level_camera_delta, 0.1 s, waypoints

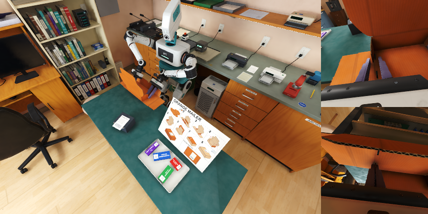R -316 900 1029, -49 73 -48, 69 0 -72, 2. L -134 899 887, -59 55 -59, -71 0 71, 30. Base. Camera 920, -1 77 64, 100 2 0

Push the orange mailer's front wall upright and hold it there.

R500506500502500498498 L483500485504500496500 B500500500
